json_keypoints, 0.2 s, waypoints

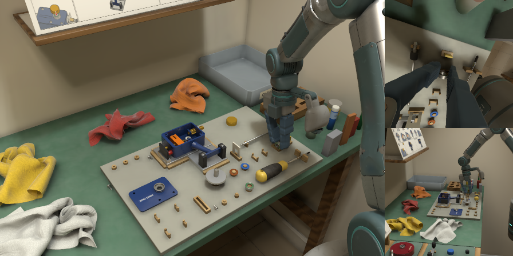R 432 -293 35, -20 3 -98, -97 12 21, 19. Base. Camera 13 436 695, 59 -53 -60, -66 -75 0
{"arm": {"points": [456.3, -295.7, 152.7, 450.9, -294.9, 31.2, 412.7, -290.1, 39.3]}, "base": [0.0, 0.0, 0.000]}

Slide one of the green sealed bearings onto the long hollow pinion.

{"arm": {"points": [465.3, -290.9, 165.5, 459.4, -289.7, 44.1, 421.9, -285.1, 52.1]}}
